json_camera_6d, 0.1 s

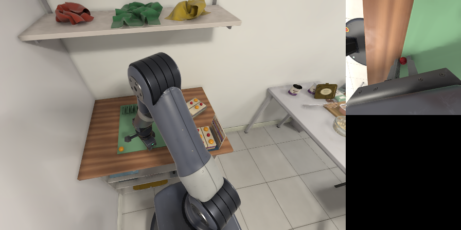R -135 175 797, -1 64 77, -64 -59 49, 21. Base. Head -16 50. Camera 741, 0 -64 -77
{"arm": {"position": [-0.135, 0.175, 0.797], "rotation": [-0.766, 0.491, -0.415, -0.643, -0.592, 0.487], "gripper": 0.021}, "base": [0.000, 0.000, 0.000], "head": [-0.271, 0.871]}

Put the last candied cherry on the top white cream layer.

{"arm": {"position": [-0.135, 0.175, 0.798], "rotation": [-0.766, 0.492, -0.413, -0.643, -0.590, 0.488], "gripper": 0.016}, "base": [0.000, 0.000, 0.000], "head": [-0.270, 0.871]}
